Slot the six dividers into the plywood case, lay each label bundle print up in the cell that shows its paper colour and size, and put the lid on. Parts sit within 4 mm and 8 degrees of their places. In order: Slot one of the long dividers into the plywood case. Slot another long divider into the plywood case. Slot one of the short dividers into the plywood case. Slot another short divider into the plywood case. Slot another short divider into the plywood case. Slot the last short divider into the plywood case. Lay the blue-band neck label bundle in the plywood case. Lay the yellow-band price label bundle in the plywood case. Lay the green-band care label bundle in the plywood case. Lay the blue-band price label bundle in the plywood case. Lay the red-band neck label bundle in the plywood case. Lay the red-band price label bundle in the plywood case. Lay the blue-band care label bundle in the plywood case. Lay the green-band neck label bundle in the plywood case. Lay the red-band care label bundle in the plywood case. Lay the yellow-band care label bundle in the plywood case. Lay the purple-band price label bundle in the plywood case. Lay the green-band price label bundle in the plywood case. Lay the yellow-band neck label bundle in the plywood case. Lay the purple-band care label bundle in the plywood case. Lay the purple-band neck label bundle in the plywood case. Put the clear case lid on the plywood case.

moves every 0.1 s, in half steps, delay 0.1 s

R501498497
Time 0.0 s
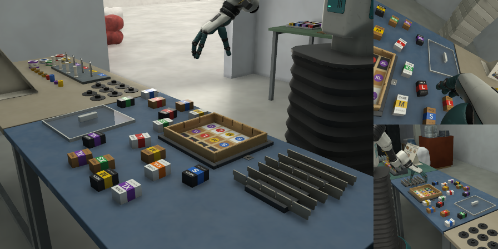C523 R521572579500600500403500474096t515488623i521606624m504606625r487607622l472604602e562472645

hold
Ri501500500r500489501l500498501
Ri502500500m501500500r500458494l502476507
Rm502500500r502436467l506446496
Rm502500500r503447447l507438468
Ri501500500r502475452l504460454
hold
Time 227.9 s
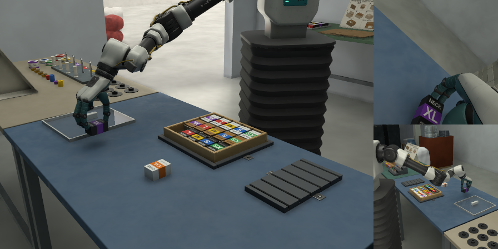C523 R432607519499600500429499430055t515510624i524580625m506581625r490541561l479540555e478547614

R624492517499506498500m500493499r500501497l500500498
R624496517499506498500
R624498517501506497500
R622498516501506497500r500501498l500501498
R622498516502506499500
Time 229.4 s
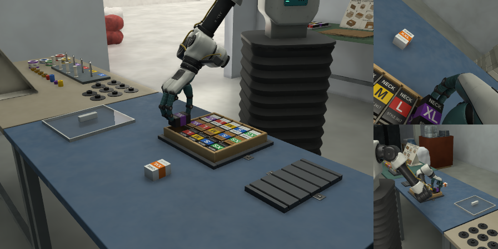C523 R492608527500600500422500438055t515510624i524580625m506581625r490542556l478541551e504578621

R504498499
R503500497
hold
hold
hold
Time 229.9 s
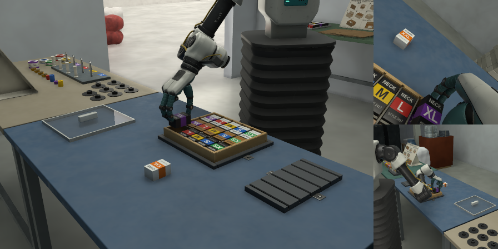C523 R492608526500600500422500438055t515510624i524580625m506581625r490542556l478541551e505578620

R501500502498500501500
R499504503
R499516503498502501500
R500526500
R502528499
R502524499
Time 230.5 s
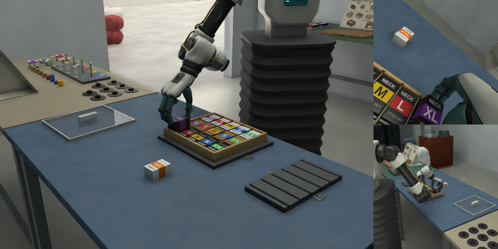C523 R491611527500600499421499439055t515510624i524580625m506581625r490542556l478541551e506579622

R502512499
hold
hold
Rt501512499i499495499m500495499r500501500
R502492499t500504500i500498500m500498500
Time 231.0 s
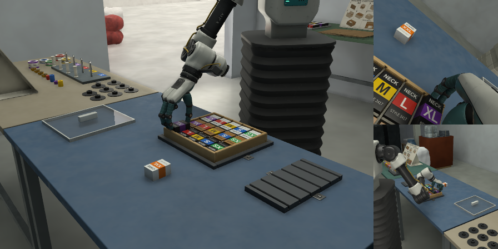C523 R491615526500600499421499439055t515510624i524581625m506581625r490542556l478541551e508580622

R502490499t500499500i500501500m500501500r500499500
R502486499t500497500i500503500m500503500r500499500
R503486501t500495500i500505500m500505500
R502484499t500493500i500509500m500508500r500499504l500500503
R502488499t500496500i500506500m500506500l500499503
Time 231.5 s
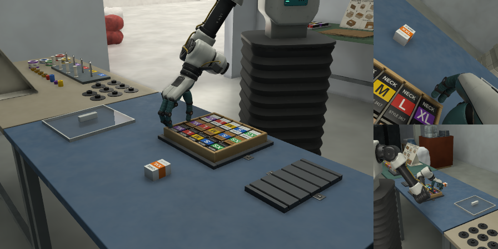C523 R491613527500600499421499439063t515506624i524585625m506585625r490542556l478541551e507580622

Rr500499507l501498506
Rt500501500l500499504
Rr500499503l500500503
Rr500500502l500500502
R489498504500508500500t500512500i500487500m500488500r500500503l501499503
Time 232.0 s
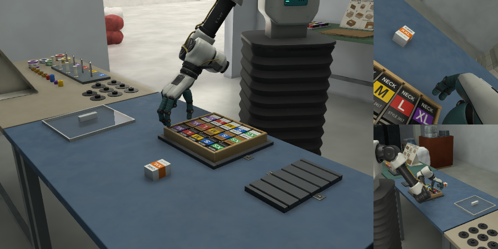C523 R491612526500600499421499439070t515504624i524590625m506590625r491540564l478540557e506579622

R459496511500522500500
R434494519500534500500t500511500i500488500m500488500
R423494523500538500500t500510500i500488500m500488500
R423494527502540499500t500509500i500490500m500489500
R423494529502540499500t500509500i500495500m500495500
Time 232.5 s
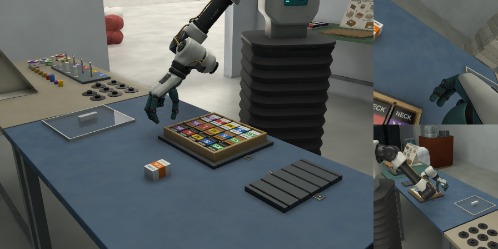C523 R476611531500600499408500461036t515520625i524570625m506571626r491540566l479539560e494569622

R423492529501542502500t500500499i499499500m500498500
R426492530501542502500t500506498i499495499m500495498r499500499l500500499
R427492532500542500500t500502500i500498500m500498500r499500500l500501500
R426494535500540500500t501510498i500495499m500495498r500500498l500500498
R426494535500540500500t501515497i499494499m500494498r500500497l500500497
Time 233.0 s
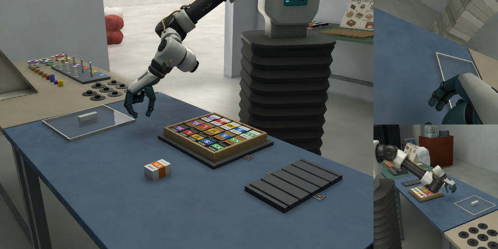C523 R457611539500600499400500496024t515527624i524566625m506566625r490540566l479539559e482554622

R426494537502540499500t500501500i500499500m500499500r501500500l500499500
R426492537503542501500t499494502i500504501m500504502r500500502l500500502
R426492537501542502500i501505501r500500502l500500502
R429492538500542500500m500503501
R429492538500540500500
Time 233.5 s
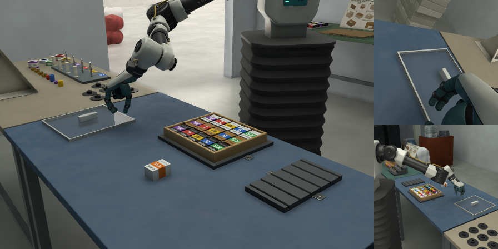C523 R440610547500600499404500527025t515527624i524567625m506567625r490540566l478539559e477544620

R428492540502540499500
R427492539502540499500
R427492539501540502500
R427494539501542502500
R431498537501538502500
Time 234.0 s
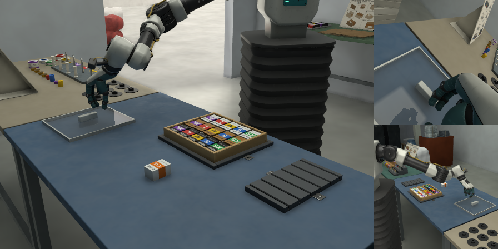C523 R419609558500600500421500562026t515526624i524567625m506567626r490540566l478539559e477546614

R436506533500534500500
R455508523501524502500
R481504512
hold
R503496503
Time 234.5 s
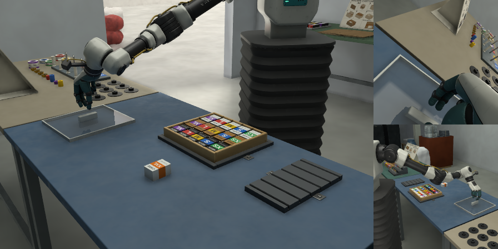C523 R409611562500600500433500575026t515526624i524567625m506567626r490540566l478539559e482551604

hold
R503496503500500500500
hold
R505498502
R505516502
R506538504
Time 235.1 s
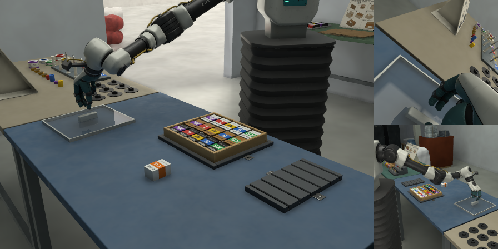C523 R409611562500600500433500575026t515526624i524567625m506567626r490540566l478539559e482552604

R508546503
R507540502
R504522500
hold
hold
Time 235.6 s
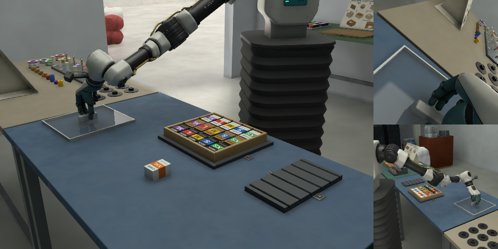C523 R410621563500600500433500575026t515526624i524567625m506567626r490540566l478539559e487557598

hold
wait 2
R504492505
hold
R504492505
hold
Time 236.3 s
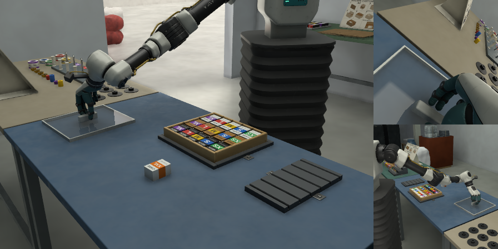C523 R409620563500600500433500575026t515526624i524567625m506567626r490540566l478539559e486556599

hold
hold
Rt500506500i500495500m500494500
hold
Rt500506500i500495500m500494500
Rt500505500i500495500m500494500
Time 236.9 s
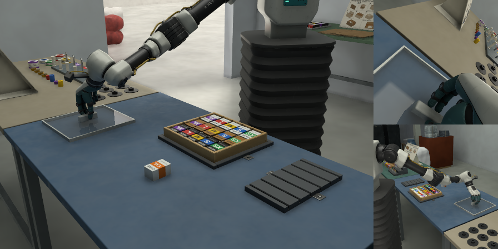C523 R409620563500600500433500575016t515531625i524562625m506562626r490540566l478539559e486556599

Rt500500499i500495500m500494500
Rt500499500i500495500m500497500
Rt500505498i499498499m500497498
Rt501515496i499497498m500496497r500501498l501500499
Rt502522493i498494497m499492496r500500497l501500497
Rt503523493i499492497m499491496
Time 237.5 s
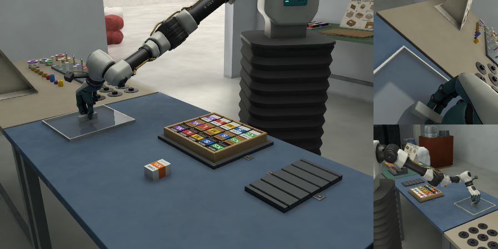C523 R410620563500600500433500575012t515532624i524559625m507559625r490540565l479539559e486556599

R503478503t502521493r500500497
R503444503i499491497m499490495r500500497l501500498
R513418495498496501500t502519493m499489495l501501498
R538420481500484500500r500500497l500501498
R561438470500474500500l500500498
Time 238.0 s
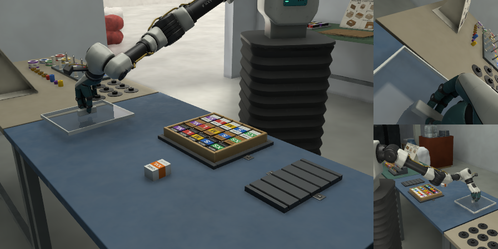C523 R411611562500600500432500573011t515534624i524559625m506559626r490540561l479540555e480549609

R583462460500466500500
R598480454500460500500r500501497l500501498
R607492451501458497500
R606494453501458497500
R607496455499458498500
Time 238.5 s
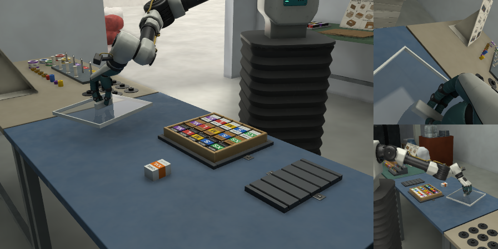C523 R429605553499600500415499552011t515534624i524559625m506559625r491541557l479541552e475539617

R608496459499458498500r499501499l500501499
R608496459499458498500
R608496459500458500500
R609496461500458500500r500502499
R610496462500458500500
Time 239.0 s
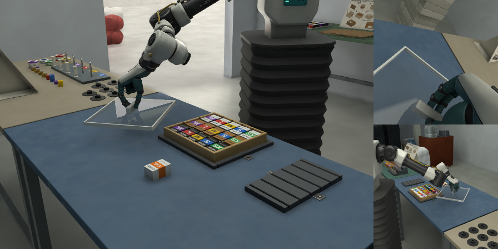C523 R458605541500600500401500515011t515534624i524559625m506559625r490542556l478542551e485558619

R608496463499458498500
R609498465499460498500
R608498463500458500500
R611498464500458500500
R609496465498458501500
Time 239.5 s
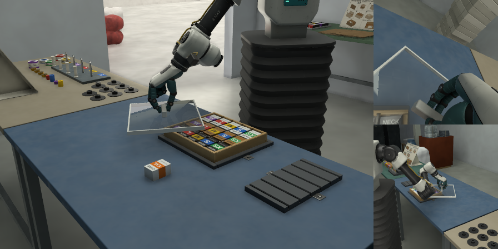C523 R485605532500600500402500479011t515534624i524559625m506559625r490543556l478542551e509581614

R609496465498458501500
R608496463500458500500
R608498463500458500500
R596504466500464500500
R581510471500472500500
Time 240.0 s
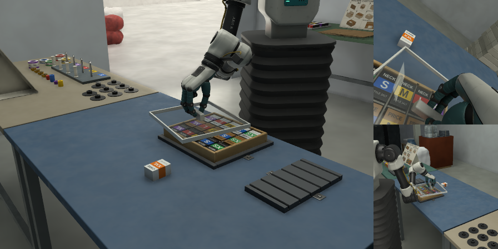C523 R511605522500600500416500446011t515534624i524559625m506559625r490543556l478542551e540591608

R549508483499484498500
R519502495
hold
hold
hold
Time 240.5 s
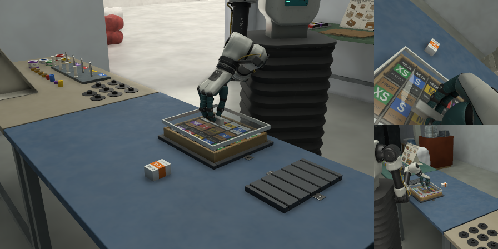C523 R519607519501600500421500438011t515534624i524559625m506559626r490543556l478542551e546592607

hold
Rt501519493i498490496m500490495
R504498499
hold
R502498499
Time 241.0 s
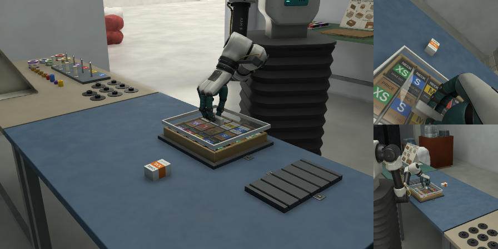C523 R519607519501600500421501438011t514533624i524559625m506559625r490543556l478542551e546592607

hold
hold
R501496497505500502500
R500498494508500503500
R502504493
R501510497503500501500
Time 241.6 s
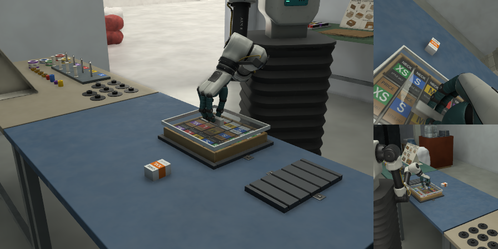C523 R519608519500600503421501438011t514533624i524559625m506559625r490543556l478542551e547592605

R502508506
R502500510
R503498507
hold
R503502501498500501500
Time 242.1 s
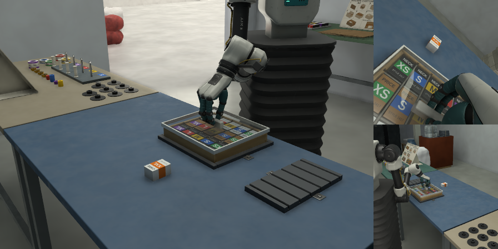C523 R519610519499600504421502438011t514533624i524559625m506559625r490543556l478542551e547592606

R503504501496500501500
R503510501496500501500
R502512499496500500500
hold
hold
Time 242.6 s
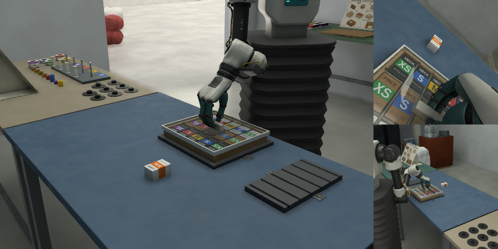C523 R519613519499600501421500438011t514533624i524559625m506559625r490543556l478542551e547592609

R503498501
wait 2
Rt501510497i499495499m500495498
R503494501t500499500i500499500m500499500
R502492499t500498500i500502500m500502500
R502484499t500496500i500504500m500504500
R503462501t500490500i500511500m500512499r500499502l500499501
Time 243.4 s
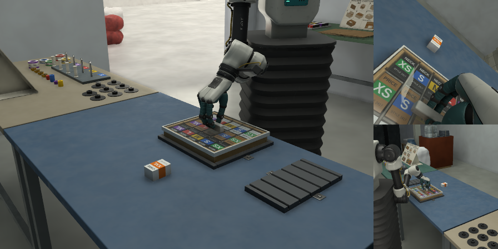C523 R519612519499600501421500438015t514531624i524560625m506561626r490543556l478542551e547592608

R503438501t501481499i500519500m500519499r500496504l500500503
R501420502t501485500i500515500m500516500r500499505l500499503
R500410500t500491500i500509500r500499503l501498506
R502414499t500498500r500500506
R502428499i500501500l500500503
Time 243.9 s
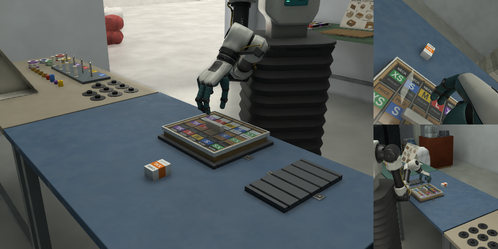C523 R519595519499600500421500438050t515514624i524579625m507580625r490541561l478540556e546590599

R503456501r500499505l500500502
Rr500500502
R503496501
Rl501500501
hold
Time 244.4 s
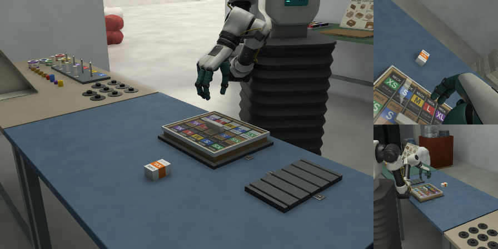C523 R519588519499600501421500438051t515514624i524579625m507580625r490540566l478539559e546589596

hold
hold
hold
hold
hold
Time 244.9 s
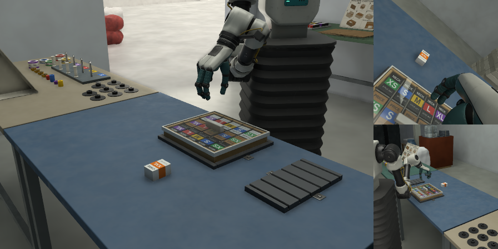C523 R519588519499600501421500438051t515514624i524579625m507580625r490540566l479539559e546589596

done
